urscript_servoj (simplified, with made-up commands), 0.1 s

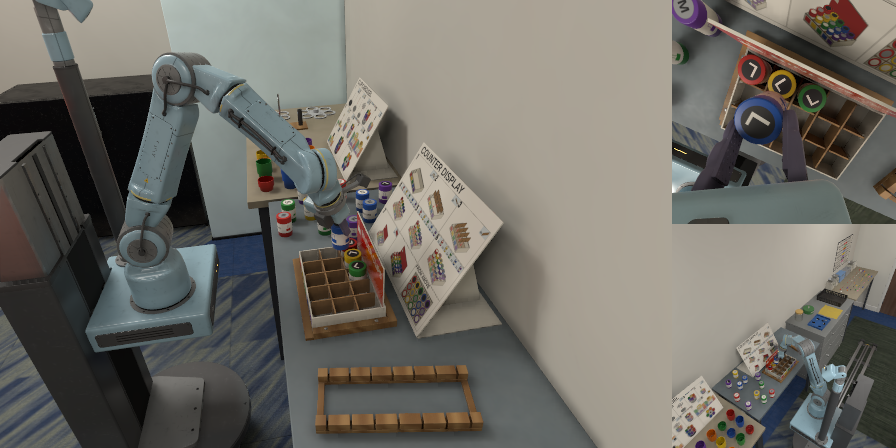R joints -2 20 -32 110 29 58 72, 531 -126 155, 34 24 -91, 60 -80 1, 41. Torso joints 410. Base. Camera 388 -971 694, 12 84 -52, 98 -17 -4
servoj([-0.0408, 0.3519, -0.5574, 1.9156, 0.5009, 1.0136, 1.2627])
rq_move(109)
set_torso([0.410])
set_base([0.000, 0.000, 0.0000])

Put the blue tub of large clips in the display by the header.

servoj([0.0771, 0.4255, -0.5482, 1.8197, 0.4953, 1.1115, 1.1549])
rq_move(142)
